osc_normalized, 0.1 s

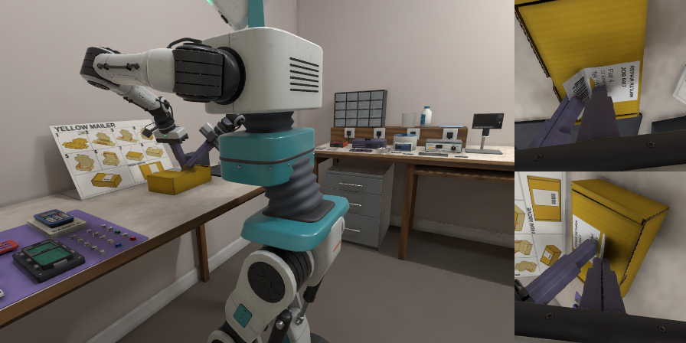R 470 -93 92, 56 47 -68, -75 -7 -66, 0. L 511 -90 80, 4 -38 -92, 100 9 0, 0. Base. Camera -342 623 300, 55 -80 -23, -83 -56 -4

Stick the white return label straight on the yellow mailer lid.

[0.001, 0.003, 0.000, -0.004, 0.008, 0.002, 0.81, 0.000, 0.000, 0.000, 0.000, 0.000, 0.000, 1.00, 0.000, 0.000, 0.000]
